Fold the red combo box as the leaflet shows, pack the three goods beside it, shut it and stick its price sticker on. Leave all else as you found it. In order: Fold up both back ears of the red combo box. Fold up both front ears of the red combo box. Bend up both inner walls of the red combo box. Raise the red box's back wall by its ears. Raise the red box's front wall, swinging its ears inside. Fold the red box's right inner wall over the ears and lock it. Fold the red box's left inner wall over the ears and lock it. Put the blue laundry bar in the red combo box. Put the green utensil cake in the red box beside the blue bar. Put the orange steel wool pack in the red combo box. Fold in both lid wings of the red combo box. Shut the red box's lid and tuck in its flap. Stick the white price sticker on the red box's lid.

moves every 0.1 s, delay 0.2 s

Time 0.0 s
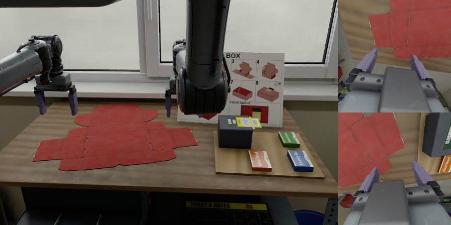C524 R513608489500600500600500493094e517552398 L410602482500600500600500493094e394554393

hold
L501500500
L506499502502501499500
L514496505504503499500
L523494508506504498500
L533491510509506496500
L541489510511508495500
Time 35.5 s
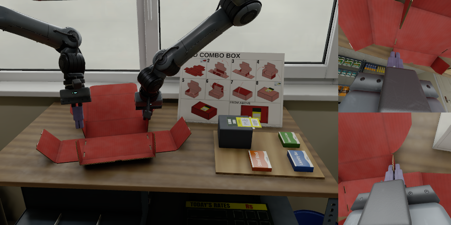C524 R478625524486584552598503520007e554520490 L425615486508594467598498521000e371517466

R501501497506500500500 L494497543518501503500
R501501499504500500500 L494503536515500503500
L496507526510500502500
R500502500 L498509514506500501500
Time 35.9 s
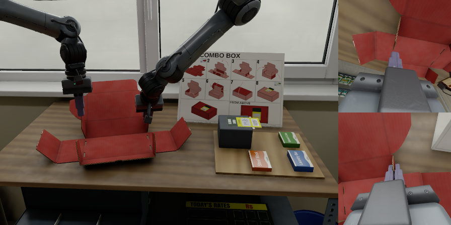C524 R478625523485579559598503521007e553520490 L422612503501600493598500518000e368511469

L499509504
L500508499
R500502500501499500510 L500506499
L501506498
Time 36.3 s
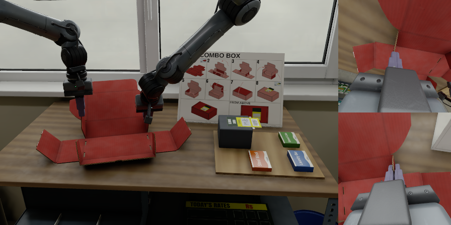C524 R478625523485579559598503521007e553520490 L420616508500600500598500519000e369512468

L501507497
L501507495
R500501498
R500493494497500499500 L501502497
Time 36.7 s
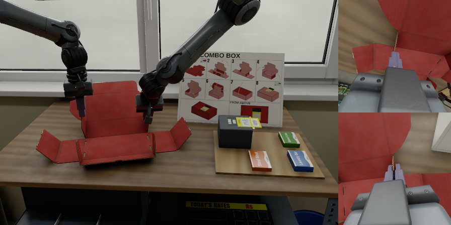C524 R478625523485579559598503521016e553520490 L420616509499600501598500519000e369512468

R500484490492501498500
R502478483488502497500e518498493 L500499499
R503473475485501496483e516503489 L501500497
R505477470484501496500e511509486 L501501495
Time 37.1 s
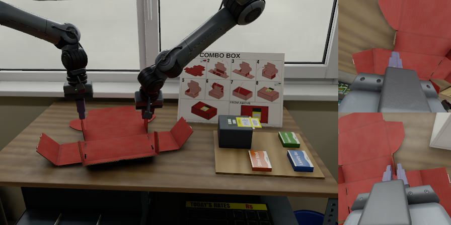C524 R479619518488585551598502520017e558519489 L421618507500600500598500519000e369513468

R507486465483501496500e503513486 L501501493
R508494459483500496500e497514489 L501501491
R508498455483500496500e494512492 L501502490
R508500453482500496500e492510495 L501503490
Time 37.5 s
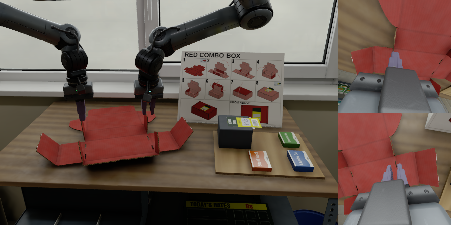C524 R482612503494596529598501519010e561523483 L421618505500600500598500519000e368514467

R508501454482501496500e492508496 L501503491
R506504463486501497500e494507497 L501502492
R504507474490500498500 L501502493
R502506486494500499500
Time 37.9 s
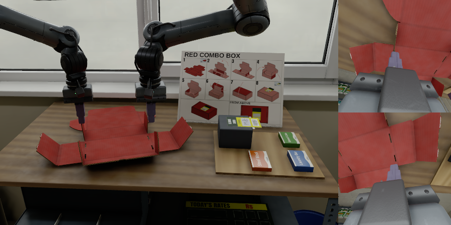C524 R486612484499600505598500519000e559527481 L422619500500600500598500519000e367515465

R501502495
R500501499 L501500501
L501500500
hold
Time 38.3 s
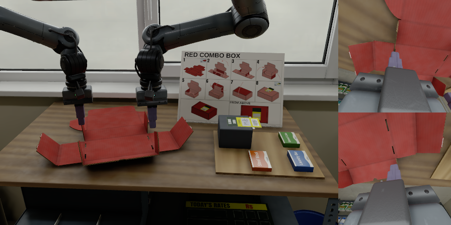C524 R486614481500600500598500519000e559528480 L422620499500600500598500519000e367515465

hold
R498500511498500500528 L498499505498500499528
R496500525497499500500 L496498511496499498500
R493500539496498500500 L495497516496498498500e506494508
R492501546495498500500e481484525 L496498516495499497500
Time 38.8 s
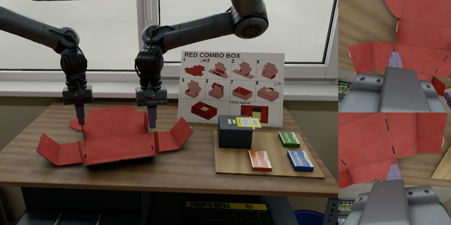C524 R486614482500600499598500519000e558528481 L422620500500600499598500519000e367515465

R491501550494498501500e477481527 L495498516494499497500
R491500553494499501500e472485522 L495497517495498498500
R492500551494499500500 L495498516495498498500
R492502548495498500500 L495501514495499497500
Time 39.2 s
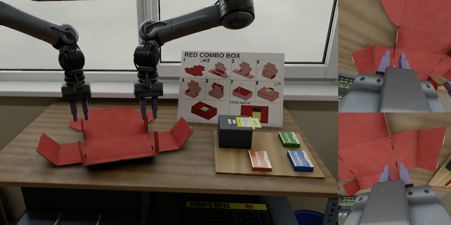C524 R482614501500600491598502522028e549522490 L420618507505600491598497521028e370513469

R492505543496498501500 L496506511496499498500
R493509537496499501500 L499512506497499499500
R496517524497499500500 L501518501
R499527508 L501522498499500500500
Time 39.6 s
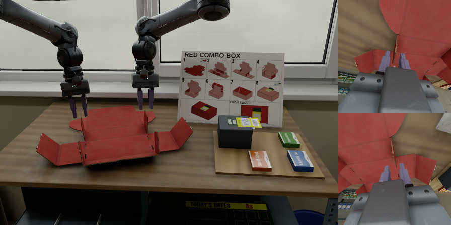C524 R477615523499598483597505524028e532517497 L417619513509598485597495524028e377512472

R501533496 L502523496
R502531493 L503520496
R500521497 L501512498
R499509499 L499505499
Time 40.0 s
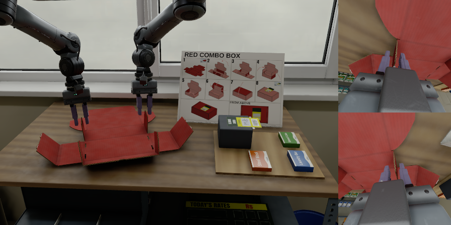C524 R476626528499598479597506525028e515518495 L418628513509598482597495524028e385516473

R500502501
hold
hold
R500500500500500500472 L500500501500500500472
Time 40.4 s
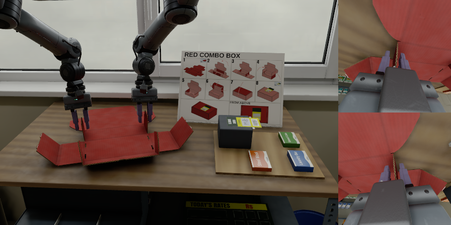C524 R476631527499598480597506524028e509519492 L418632512509598482597495524028e387518472

R500500500 L500500501
hold
hold
hold
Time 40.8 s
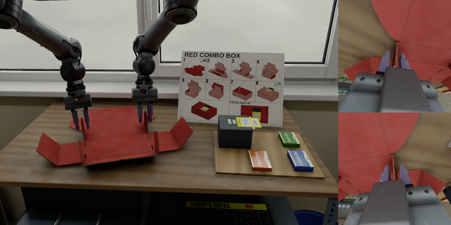C524 R476631527499598480597506524028e509519492 L418632513509598482597495524020e387518472

hold
R500500499502500500500 L500499499502500500500
R500499499503500500500 L500498499504500500500
R501499498505500501500 L500498498505500501500
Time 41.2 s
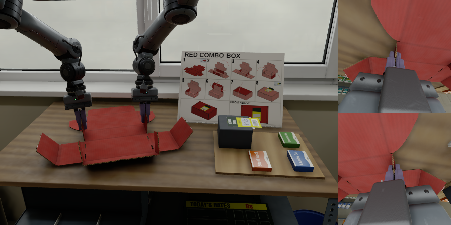C524 R476631527499598480597506524007e509519492 L418632512509598482597495524007e387518472

R501498497507500502500 L500498498507500502500
R502497496510501503500 L501497497510500502500
R501496496512500503500 L501496496512500502500
R501496495514500503500 L501496494514500503500e473497488
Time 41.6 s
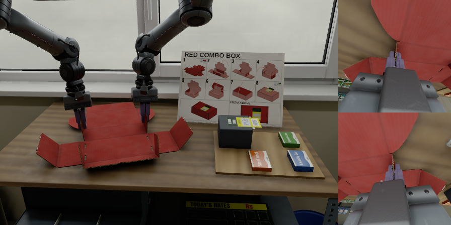C524 R476631526498599488597505525007e523521493 L418631512507599490597495524007e379518470

R501496494515500504500 L501495494515500503500
R502496493516500504500 L501496494516500503500
R501496493516500504500 L502496494516500504500
R501496493517500504500 L501496493517500504500
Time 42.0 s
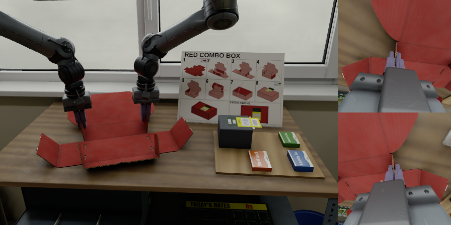C524 R477628524493599509596505526007e542524490 L419628510502599511597495523007e368517464

R501497493517500504500 L502497493517500503500
R501498492516500504500 L502498492516500503500
R501498493516500504500 L502498493516500503500e496498499
R501498494515500503500 L502498494515501503500
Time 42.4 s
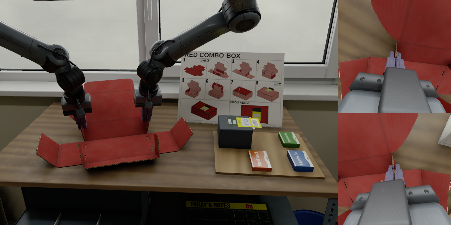C524 R477626521487594533596504527007e555524485 L420626507496593536598496522007e361518458

R501499495513500503500 L501499494512501503500
R501499496510499503500 L501500496510500502500
R502500498507499502500 L501500498507500501500
R501500500503500500500
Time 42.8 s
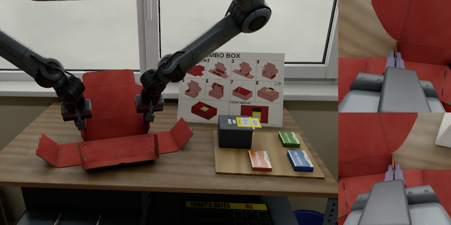C524 R478625518482584552596504527007e559524484 L420625504492583555598496521007e361518458

R500500501499501499500e498498502 L499501501499500500510
L499501501498500500500
R500500501499500500500 L500501501499500500500
R500500501
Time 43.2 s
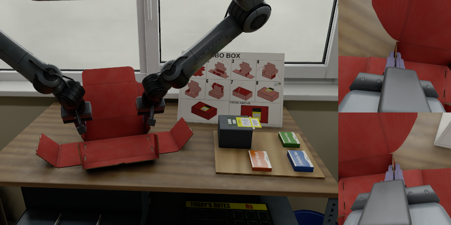C524 R478625518481581556596503528007e559523484 L421625503491581558598496520007e362517459

L500499499499500500500
L502492495496499499500
L503484490491498499500
L504478486487498500500
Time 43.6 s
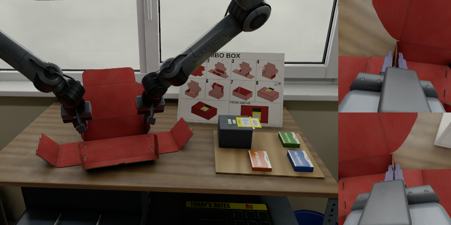C524 R478625518481582554596504528007e559523484 L420625503491582557598497520017e361517459

L504476485485499499483e492510482
L502481490483499498500e501511490
L499488497482499498500e510509500
L499494501480499497500
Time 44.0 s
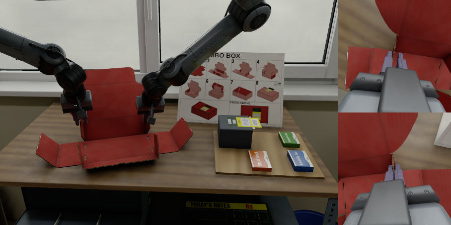C524 R478625518481582554596504528007e559523484 L423616498492591541597498523017e356520451

L499497503480500497500
L499498503482500497500
L500498502485500497500
L500498501491500498500
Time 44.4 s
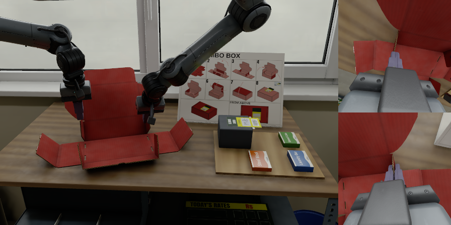C524 R478625518481582554596504528007e559523484 L422613497497599514597500524000e361522454

hold
hold
hold
L500504500
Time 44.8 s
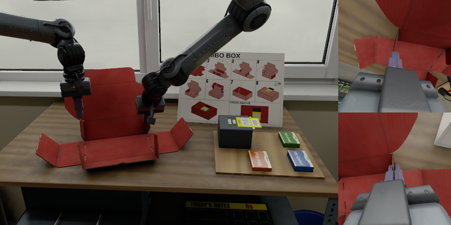C524 R478625518481582554596504528007e559523484 L422612498500600500597500524000e364521458

L499508499
L499509499
L500508500
L500507500
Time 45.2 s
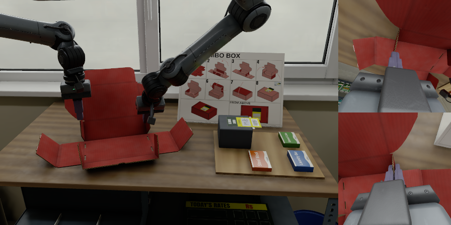C524 R478625518481582554596504528007e559523484 L422614498500600500597500524000e365522457

R500500500501500500510 L500506500
L500506499
L500507498
R500500500 L500507496
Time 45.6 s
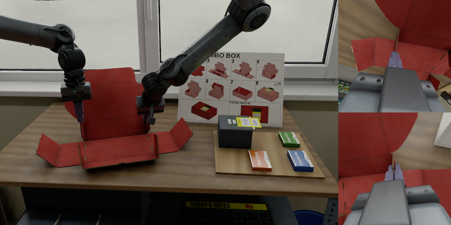C524 R478625518481582554596504528007e559523484 L422616498500600500597500524000e365523457

R500499498500500500500
R501493492497500499500
R503485484493501498500 L500507495
R505477475490502496500 L500507494
